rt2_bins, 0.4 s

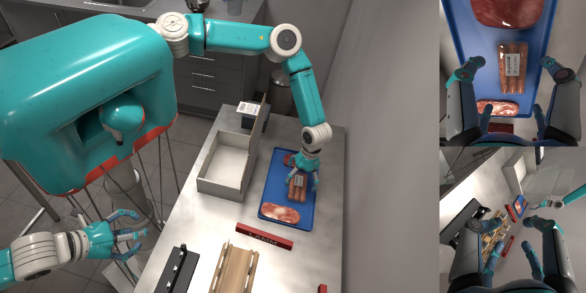R 288 -120 270, 15 81 -57, 78 26 57, 50, tips 0 -32 123, 31 0 123, 0 31 123, -31 0 123. L 463 437 81, -1 0 -100, 34 94 -1, 114, tips 0 63 123, 63 0 123, 0 -63 123, -63 0 123. Base. Camera 652 -234 915, -45 52 -73, 76 65 0

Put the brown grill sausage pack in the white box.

0 128 128 128 128 128 128 154 128 128 128 128 128 128 128 128 128 128 128 128 129 127 102 128 128 128 25 128 128 128 128 128 128 128 128 128 128 128 128 128 128 128
